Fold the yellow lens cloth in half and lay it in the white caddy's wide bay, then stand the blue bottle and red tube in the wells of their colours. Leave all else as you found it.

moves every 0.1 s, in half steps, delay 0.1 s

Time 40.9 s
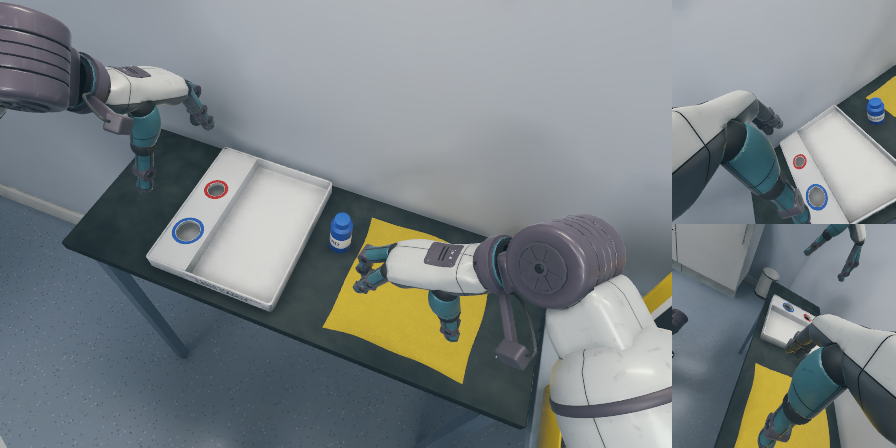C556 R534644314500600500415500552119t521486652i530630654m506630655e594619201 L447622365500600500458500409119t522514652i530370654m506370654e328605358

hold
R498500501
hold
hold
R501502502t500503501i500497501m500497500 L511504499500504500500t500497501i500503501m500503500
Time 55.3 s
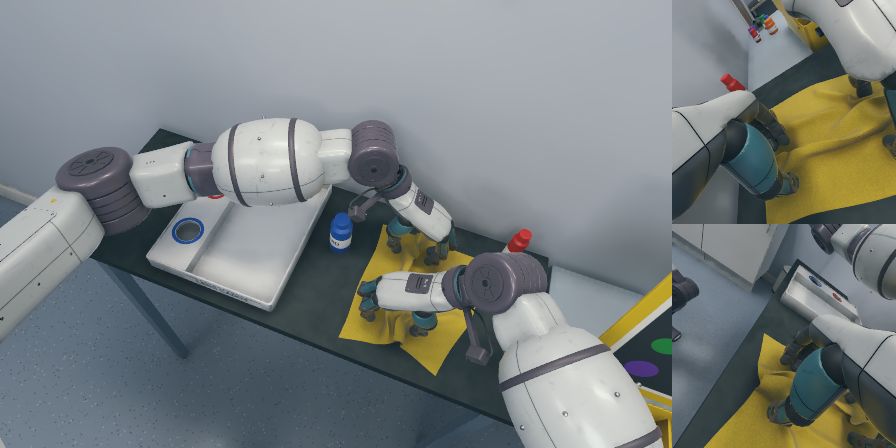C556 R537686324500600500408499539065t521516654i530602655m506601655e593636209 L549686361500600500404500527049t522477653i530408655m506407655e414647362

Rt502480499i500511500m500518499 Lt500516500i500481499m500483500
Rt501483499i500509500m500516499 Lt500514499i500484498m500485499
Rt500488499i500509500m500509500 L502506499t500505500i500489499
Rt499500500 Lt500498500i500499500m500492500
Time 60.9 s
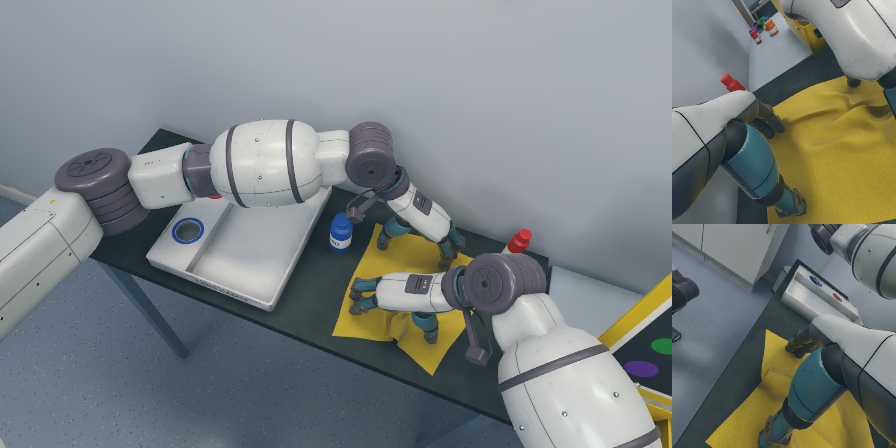C556 R537687324499600501408499540119t522486652i530630653m506631654e593636209 L549686361501600500404501527104t521504653i530381654m506379655e414648362

R495506503498500496500 L495508503
R488506507 L489508506t501499501m500500499
R482508509 L484508509m500501500
R478508510m500500501 L481508510m500502500
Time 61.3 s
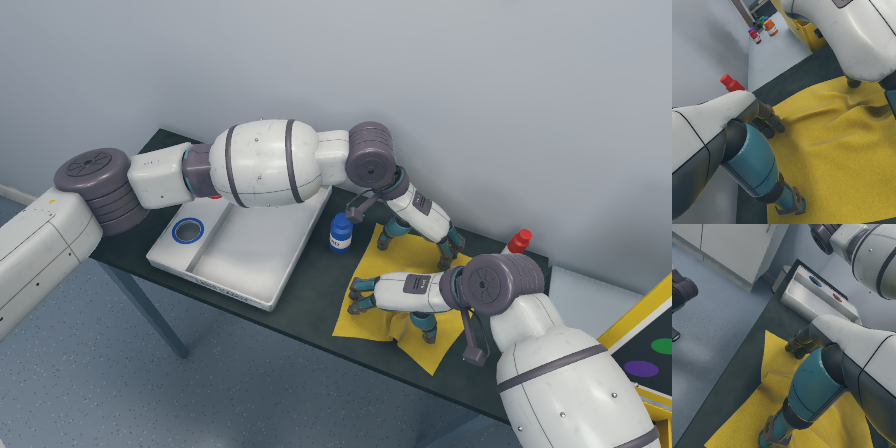C556 R536687324499600501408499540119t522486652i530630653m506626654e593636210 L548686361501600501404500527100t521500654i530381654m506379654e413648362

R476508511 L479510511
R472508511m500508500 L479510511t501506499
R473508512m500511500 L479510511t501508498m500501500
R478506510m499513500 L483510511t501510498
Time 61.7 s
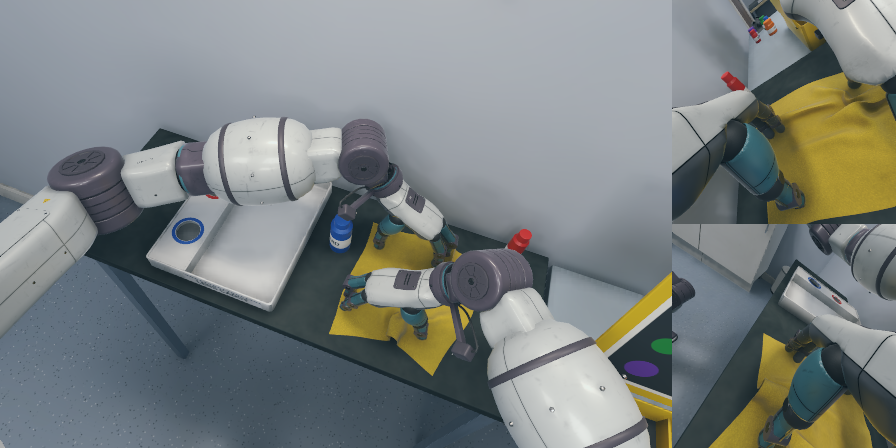C556 R531687326499600501408499540119t522486652i530630653m506621655e592637213 L545686362500600501404500527096t521497655i530381654m506380655e409648363

R488506507m499514499 L489510508t501511498
Rm499512499 L494508506t500510498
Rm499509499 Lt500510498m500501500
hold
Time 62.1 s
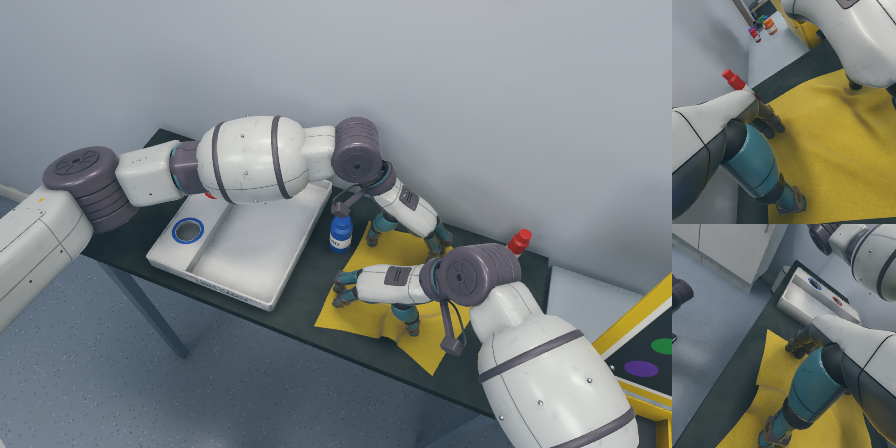C556 R529687327500600501408500540119t522486652i530630653m506631655e592637215 L543686363501600500404501527104t522505653i530381654m506379654e408649364

Lm500502500
Rm500504499 Lm500503500
Rm500503499 Lt500501500
Lt499500500m500503501
Rm500502500 Lt499499500
Rm500501500 Lt499498500
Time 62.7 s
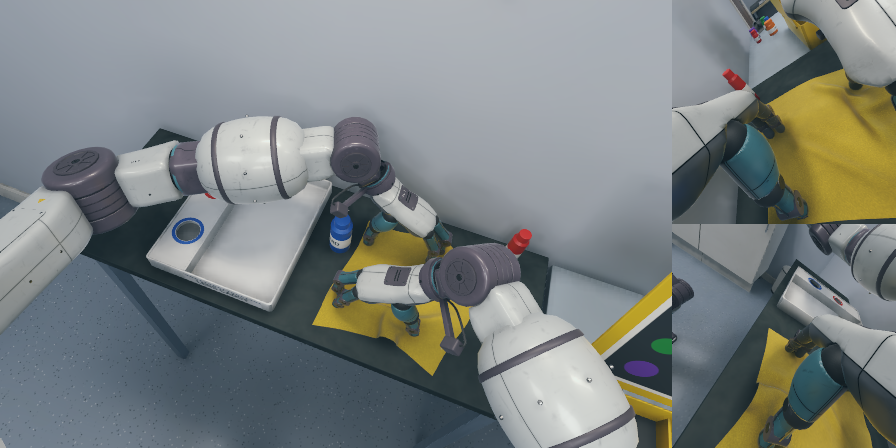C556 R529687327500600501408500540119t521486651i530630653m505633654e592637215 L543686363501600500404501527106t522507652i530381654m506380654e408649364

hold
Rm501500500 Lt499497501m499504500
Lt499497501
Rm501499500 Lt499496501m499505500
Lt499496501
Rm500498500 Lt499495501
Rm500498501
Lt499495501m500503501
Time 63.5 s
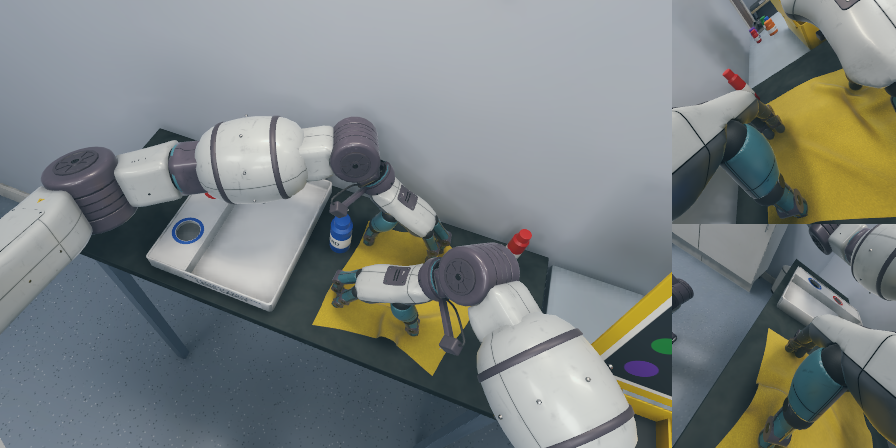C556 R529687327500600501408500540119t521486651i530630653m505632654e592637215 L542686363501600500404501527104t522505653i530381654m505381654e408649364

R500504500m501497501 Lt498495501
Rm501497501 Lt498494501
hold
Rm501496501
Lt499494501m501502500
Rm501496501
hold
Rm501495501 Lt499494500
hold
Lt498494500
hold
Rm501494501 Lm500502500
Lt499495501
R500496500 L501500502
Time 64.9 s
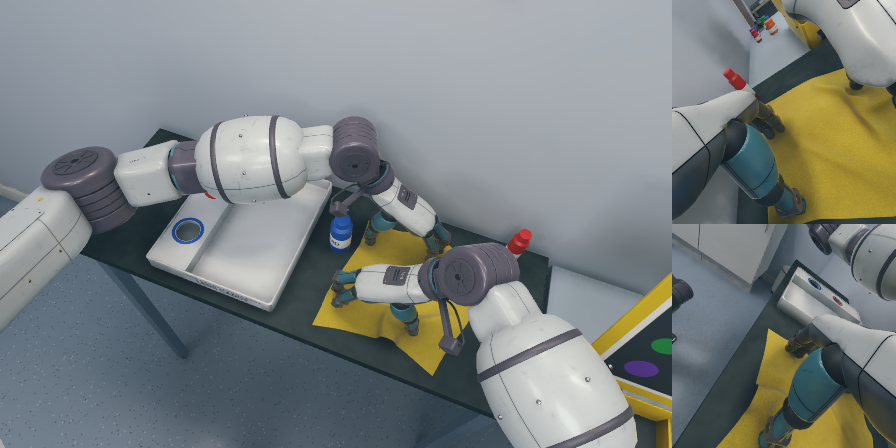C556 R529687327500600501408500540119t521486651i530630653m506631654e592637215 L542686363501600500404501526101t521503653i530381654m506381654e408649364

R502484499t500502501i500497501 L501486502t499493501i500501500
R500478500t500510502i500492502 L503480501t500494500i500505500m500504500
R500480500t500514501i500489501m499496499 L502480499t501495500i500508500m500506500
R500486500t500515501i500488500m499493499 L501486497t501494499i500510500m500509500
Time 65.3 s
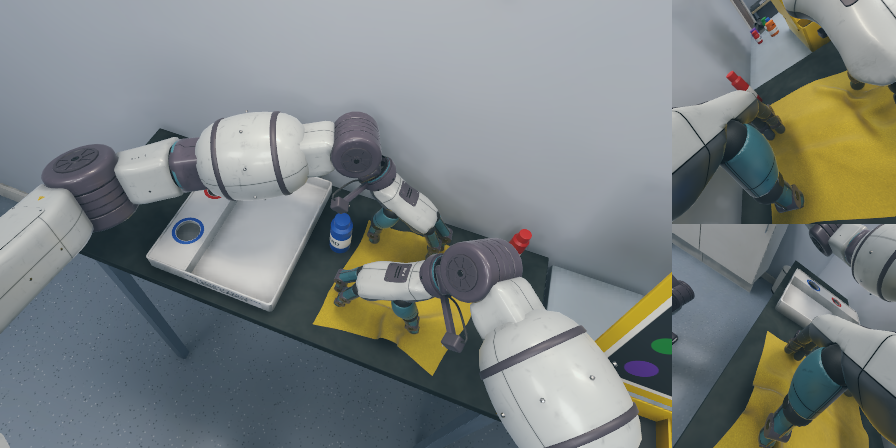C556 R529683327501600500408500540109t522495653i530622655m506625655e592636215 L543683364501600500404501527090t521495654i530386654m506385655e408648364

R500486500500502500500t500511500i500489500m499491500 L502486499t501491500i500510500m500510500
R502488499t500510500i500490500m500490500 L505486497t500490500i500511500m500511500
R504488498498504501500t500510500i500490500m500489500 L509488495t500490500i500506500m500511500
R505492497498506501500t500511500i500489500m500489500 L511492492t500498500i500505500m500505500
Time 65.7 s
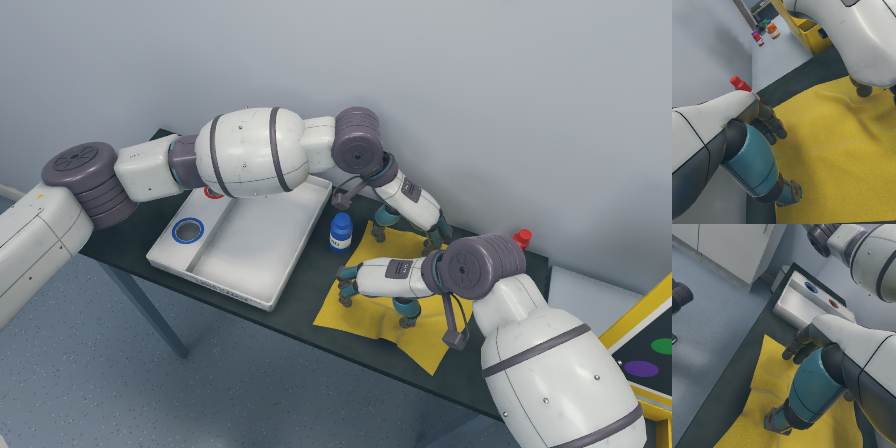C556 R529681327500600500409500541082t522508653i529609655m506613655e592635215 L544680363501600500404501527066t521485653i530398654m506398655e409646364

R505494497500506500500t500510500i500489500m500489500 L516494491t500498500i500504500m500504500
R505498497500506500500t500503500i500495500m500489500 L516496491t500502500i500501500m500501500
R506498499500506500500t500502500i500495500m500495500 L516498491t501487499i500508500m500505499
R508498498500506500500t500502500m500495500 L516498491t500499500i500502500m500501500
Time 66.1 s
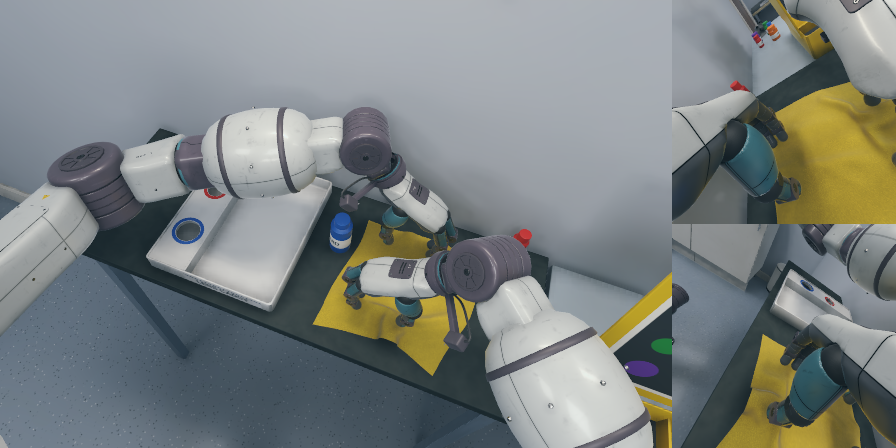C556 R531680326500600499411501545064t522516653i529599655m506600655e593635213 L547679361501600500404501527060t522482653i530402654m506402654e412646363

R507498496500506500500m500497500 L518498491498502501500t500497500i500502500m500502500
R505498497500506500500t500511499i500492499m500495499 L516498491t499504500i500498500m500499500e519490497
R504498498500506500500t499500500i501500500m500499500 L514500492
R504498498t500499500 L511498494
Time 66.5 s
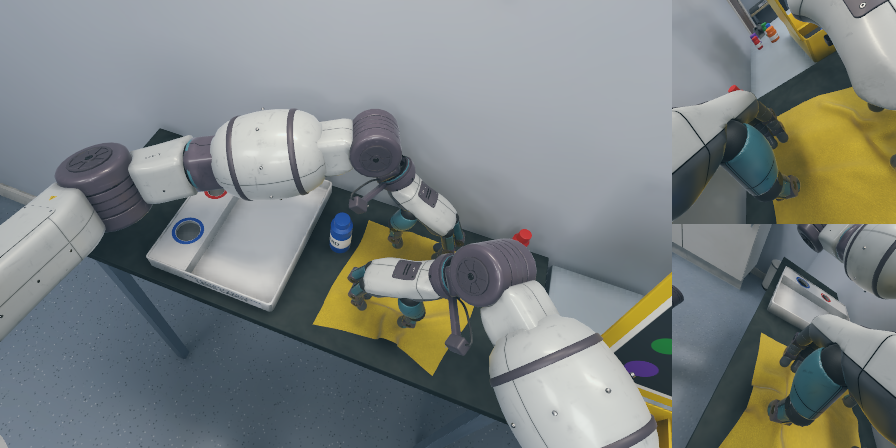C556 R532679326500600499413501549052t522523653i530593654m506596654e593634211 L550679360500600499404501527057t521481653i530403655m506403654e416644362

R504500498500502500500i500504500 L506500494
R502500499500502500500
L502500499
hold
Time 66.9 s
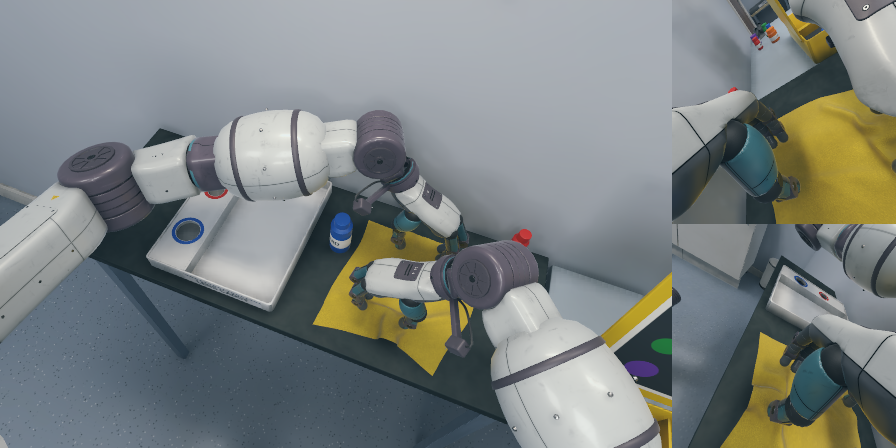C556 R532679326500600499413501550058t521519653i530597654m506597655e593634211 L551679359501600499404501527058t521481653i530403655m506403654e417644362

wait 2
R503514501 L500514500501500502500
R503534501501500502500 L501534497
R503544501 L501544497501500502500
R503538501 L502538499503500501500
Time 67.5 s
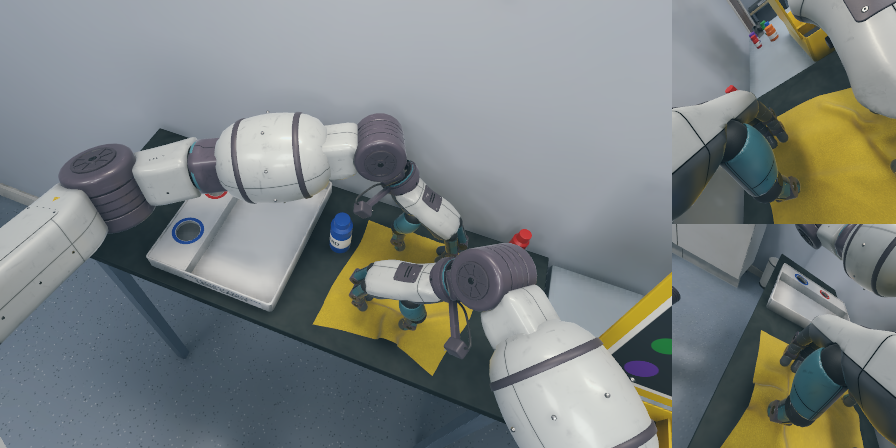C556 R532684326500600499413500550058t521519653i530597654m506597655e593636210 L551683358500600499404500527058t521481653i530403655m506403654e417647361

R502524499 L502522499
R499512498 L501512497
L500512500
R502508499 L500510500t501500500
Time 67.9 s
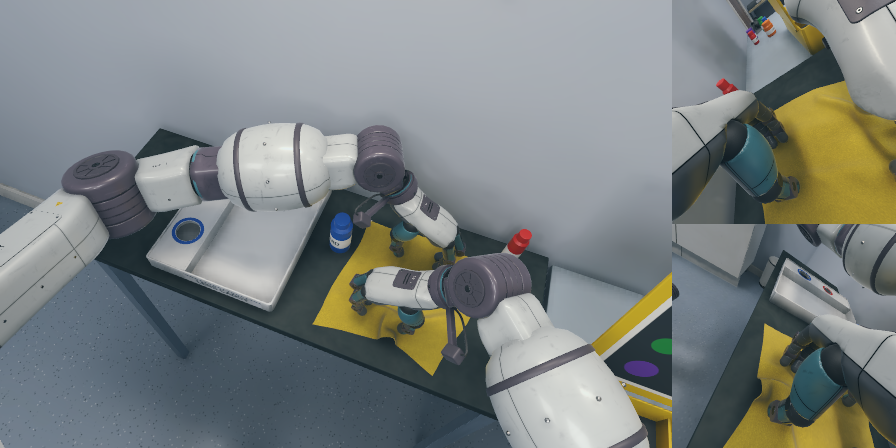C556 R532687326500600500414500550059t521518653i530597654m505597654e593637210 L551686358500600501404500527058t520481653i530403654m506403654e417648361

R502506499 Lm499499501
Li500499501
Lt502500501
hold
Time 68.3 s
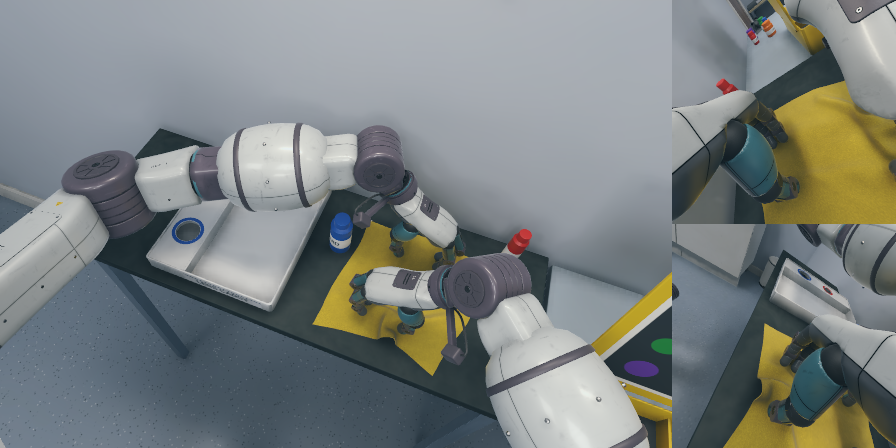C556 R533686326500600500414500550058t521519653i530597654m505597654e593637210 L551686358500600501404500527057t521481653i529403655m506403655e417648361

L500510500499500503500i501498500
Rm501500500
Lt501501500
Rm501500500 Lt502501500
R500506500t501501500m501500501 L500508500t502500500i501499500
Rt501504500i500497500m500497500 Lt501496500i500504500m500504500
Rt500505500i500496500m500496500 Lt500495500i500505500m500505500
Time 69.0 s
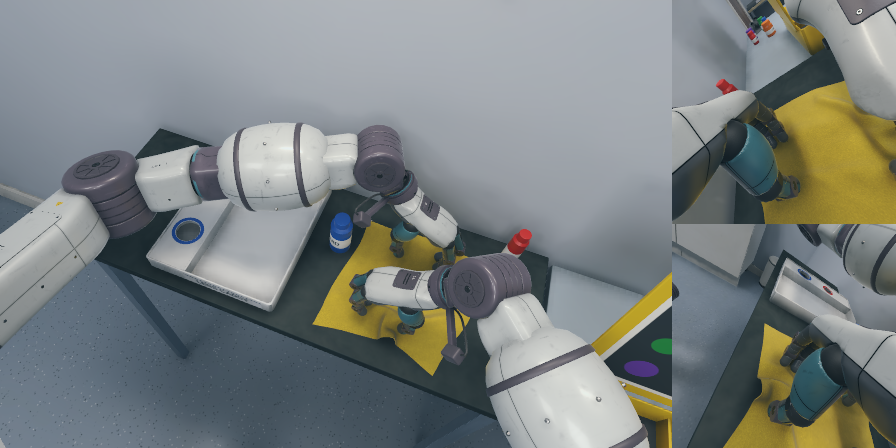C556 R533686326500600500414500550058t521519653i530597654m506597654e593637210 L551686358500600501404500527057t522481654i530403655m505403655e417648361

Ri500496500m500495500 Li500505500
R500504500i500496500 Lt500495500i500506500m500505500
Rt501500500i500496500m500495500 Lt500495500i500506500m500505500
Ri500496500m500495500 Lt500494500i500502500m500505500
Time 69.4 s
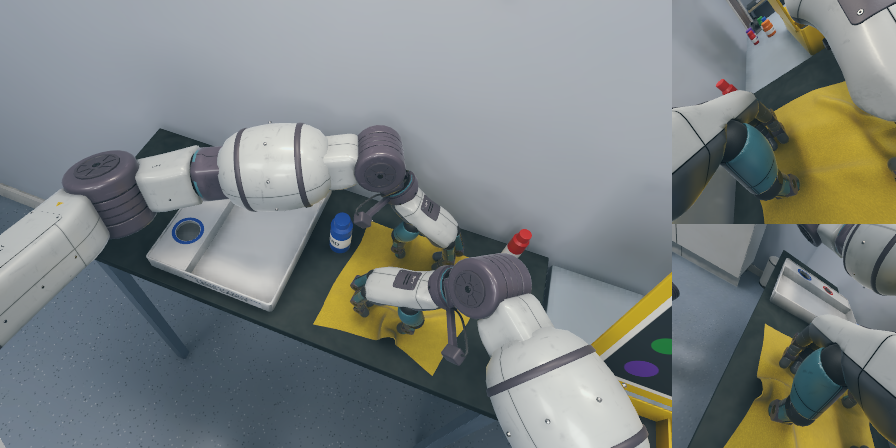C556 R533686326500600500413500550052t521520653i529592654m506594654e593637210 L551686358500600500404500527050t521477654i530406655m505409655e417648361

R500506500i500496500m500495500 Lm500505500
Ri500496500m500495500 L499506503t500494499i500501499m500505500
R502506499500500500500i500496500m500495500 Lt500493499m500505500
Ri500496500m500495500 L501508502m500505500
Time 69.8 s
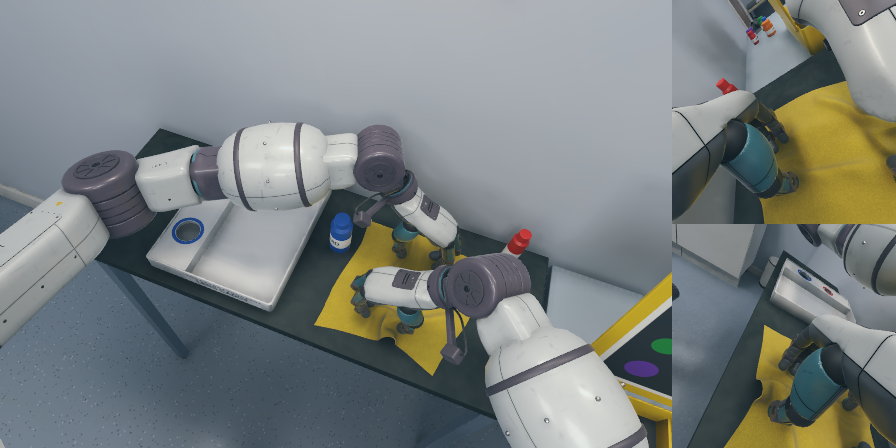C556 R532686326500600500413500550050t521519653i529587654m506590655e593637210 L551686358499600500404499527042t521472653i530406654m505414655e417648361

Ri500496500m499500500 Lt500496500m500506500
Ri500496500m500501500 Lt500497500m500501500
R503504501i500496500 Lt500497500
Ri500495500 Lt500496500
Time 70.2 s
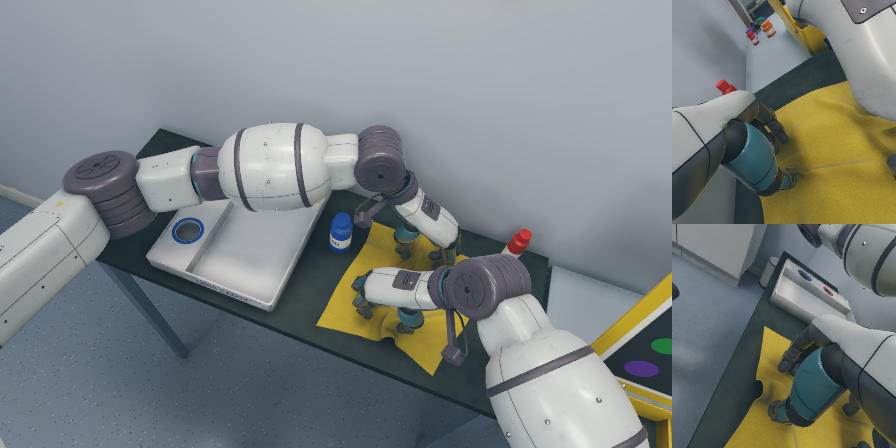C556 R532686326500600500413499550048t521519653i529585655m506590655e593637210 L551686358500600501404500528037t522469653i530407654m505415655e417648361

R503506501
Ri500494500 Lt500496500
Rt500503500i500497499m500499500 Lt500496500
Rt501517498i500489497m500495499 Lt500495500
Rt502530494i500481494m500490497
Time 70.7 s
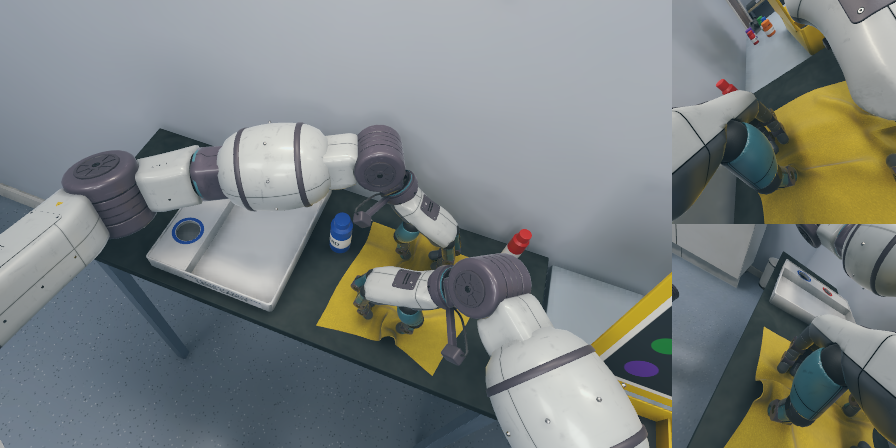C556 R532686326499600500413499550044t521521653i530581654m506589654e593637210 L551686358499600501404499528035t522466654i530407654m505414655e417648361

Rt503536491i500478492m500488496 Lt500494499
R498504501t503529491i500483494m500489497 Lt500493499
Rt501516495i500489497m500491499
R500502500t501514496i499489497
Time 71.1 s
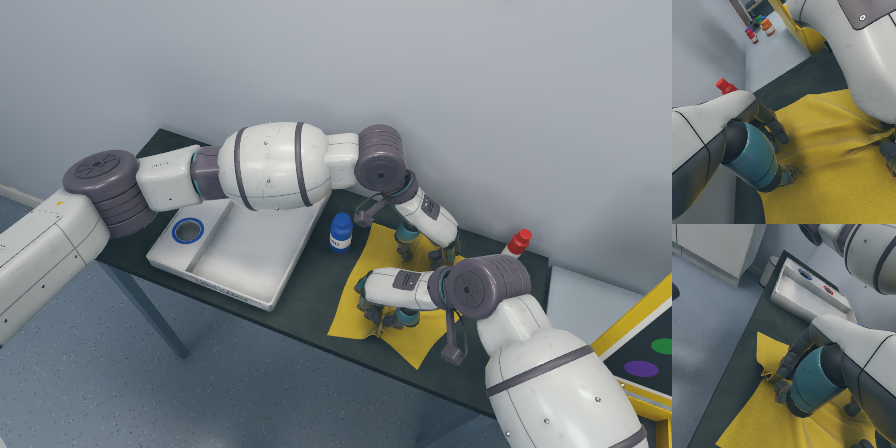C556 R532687326500600500413500550003t523547648i530566650m506576651e593637210 L551686358499600500404499528032t522463654i530407654m505415655e417648361

R503504501t501515495i499486496m500494499 L500506500t500495500
R503506501t502518494i499484495m500493499
Rt502519493i500483494m500493499 Lt500495500
Rt502521492i500482493m500493499 L503508501t500493499
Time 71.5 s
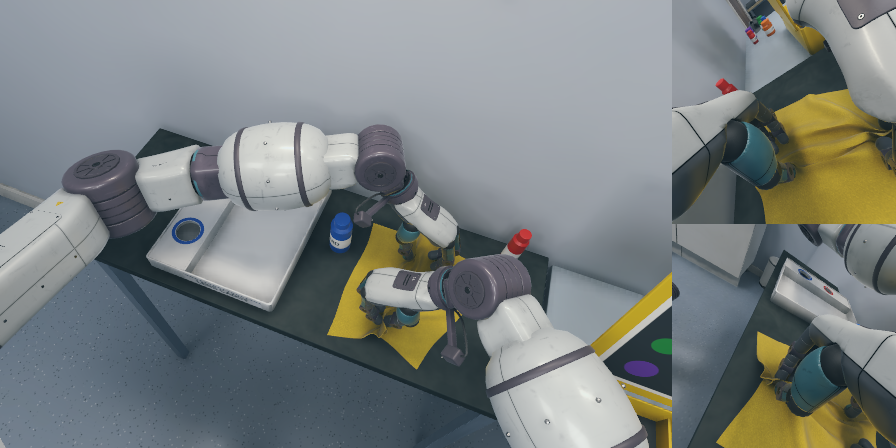C556 R533687326500600500413500550001t523546650i530564652m506570652e593637210 L551685358499600501404499527030t521461654i530407654m505415655e417648361

Rt502523491i499481492m501493498 L503508501t500493499
Rt502524491i497481492m501493498 Lt500492499
R500508500i494483493m501493498
Rt504525491i495482492m500493498 L503506501t500492499
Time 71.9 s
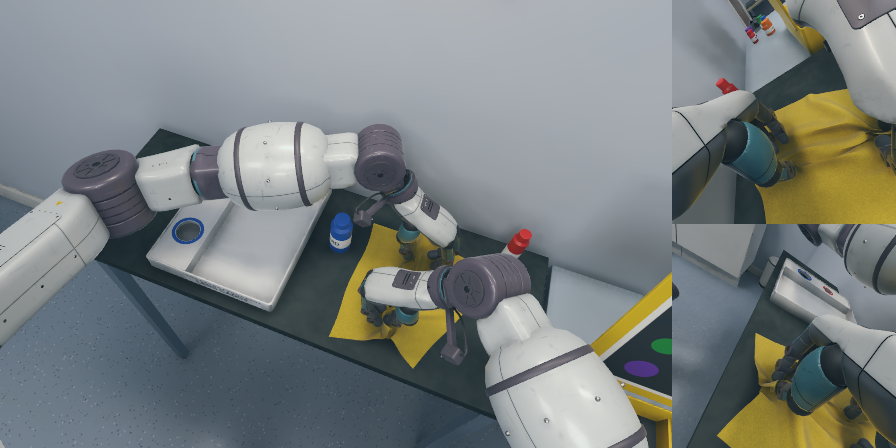C556 R532687326500600500413500550000t520547650i530563653m506567652e593637210 L551685358499600501404499527027t522458654i530407654m505415655e417648361

Ri499479491m500493498 Lt500493499
R503508501t506526490i499479491 Lt500494499
R503506501t506527489i499478490m500493497 L503508501t500493499
Rt506528489i499478490m500493497
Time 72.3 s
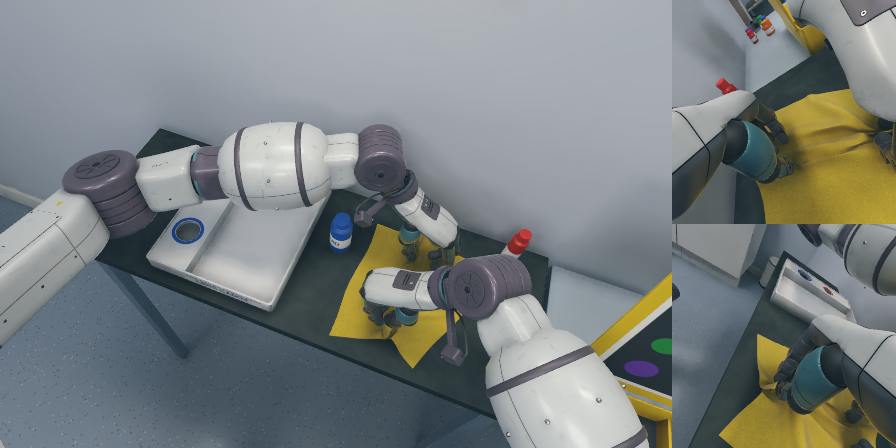C556 R532687326500600500413500550000t519546651i530562654m506566652e593637210 L551685358499600500404499527023t522454654i530407654m505415655e417648361

Ri498478490 Lt500494499
Rt506529488m501493497 Lt500493499
Rt506530488i498478490m501492497 Lt500492499
R500506500 Lt501483494i500508499m500505498
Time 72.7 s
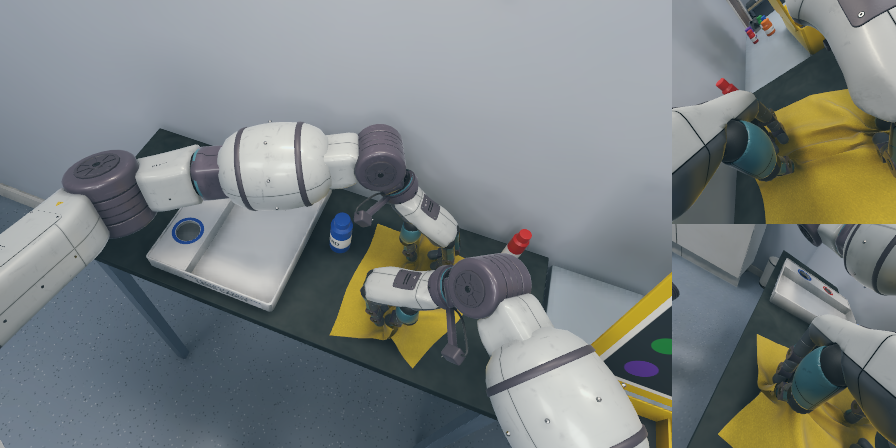C556 R533687326500600500413500550000t519545652i531560654m506565653e593637210 L551685358499600500404499527021t522453655i530407654m505415655e417648361

Rt506531487i497478489 L503508501t502471488i500516497m501509497
Rt506533487m501492496 L503506501t504466483i500521495m501512496
Lt503477488i500517496
L498504501t502481490
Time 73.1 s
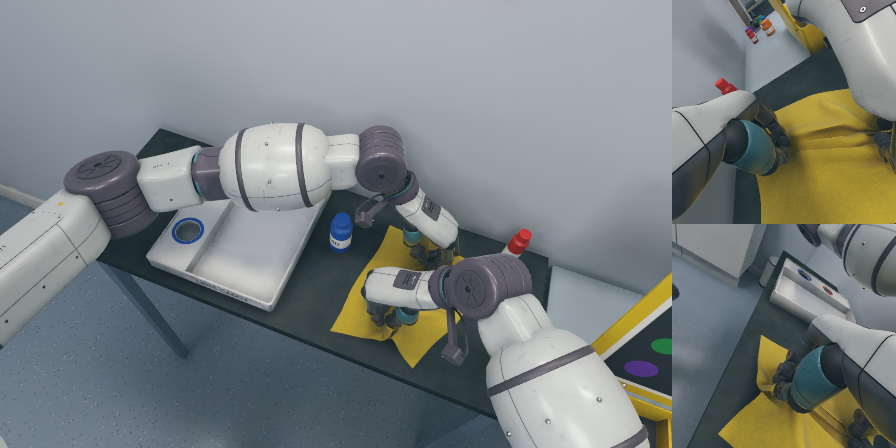C556 R533686326500600500413500550000t519545652i531560654m506564653e593637210 L551686358499600500404499527000t524434648i530416653m506421653e417648361

L500506500
Lm500508497
Lt502481490i499514496m500509497
hold
hold
Li500515496
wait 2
R500500500 L501502502
R500492500 L500494500
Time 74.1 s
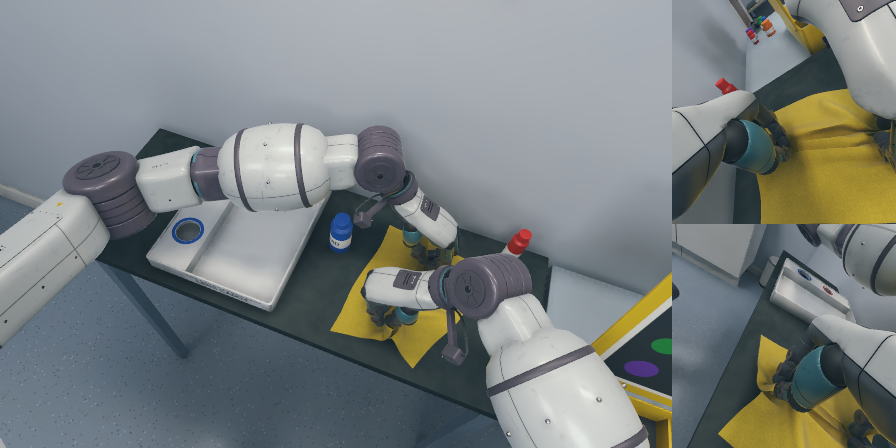C556 R533686326500600500413500550000t520546652i531560654m506565653e593637210 L551686358499600500404499527000t523434648i530416653m506421653e417648361

R500480500 L501480502
R497468499m500491495 L501466502
R496458497 L502456504t501484492m501507498
R495454496 L502452504
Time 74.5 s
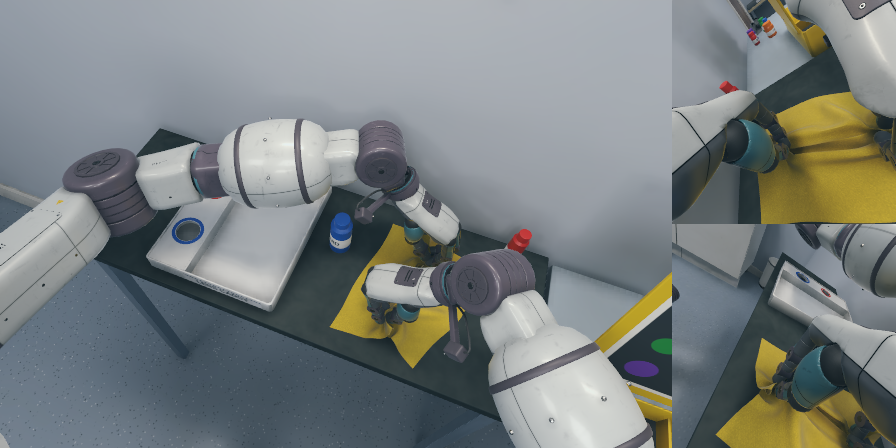C556 R532682326500600500413500550000t519546652i531561654m506564653e593636210 L551681359499600500404499527000t524430647i530420653m506423653e418645361

R498460496 L502458504
R499470498 L502470504t502483491i499513496m500508497
R499486498 L502484504i499514496
hold
